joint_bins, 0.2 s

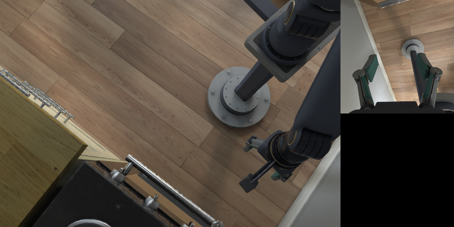R joints -34 4 -3 125 0 44 31, 391 172 1058, 11 6 -99, 1 -100 -6, 75. Camera 554 46 1764, -11 -14 -98, -75 66 -1

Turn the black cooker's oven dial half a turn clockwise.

145 130 118 146 132 83 96 95
